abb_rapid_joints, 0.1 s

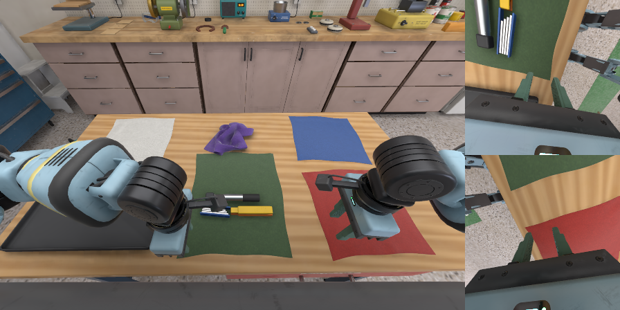R joints 91 63 -73 141 83 -95 -10, 319 -243 949, -1 2 -100, 100 -8 -1, 40. L joints 96 34 -85 137 79 -97 11, 297 106 931, 0 -1 -100, -100 2 0, 38. Torso joints 447. Base. Head 0 49. Camera 169 0 1358, 66 0 -75, 0 -100 0
T_ROB_R: MoveAbsJ [90.6,63.4,-72.7,141.0,83.4,-95.1,-9.6], vmax, fine, tool0;
T_ROB_R: g_MoveTo 39.9;
T_ROB_L: MoveAbsJ [96.3,33.7,-84.8,137.4,78.8,-96.6,11.3], vmax, fine, tool0;
T_ROB_L: g_MoveTo 38.0;
Set_torso [446.8];
Set_base [0.0,0.0,0.0];
Set_head [-0.1,48.7];

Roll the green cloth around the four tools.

T_ROB_R: MoveAbsJ [93.6,61.8,-75.4,141.2,83.4,-95.5,-9.7], vmax, fine, tool0;
T_ROB_L: MoveAbsJ [96.5,33.7,-84.7,137.5,78.9,-96.7,11.4], vmax, fine, tool0;
Set_base [0.0,0.2,0.0];
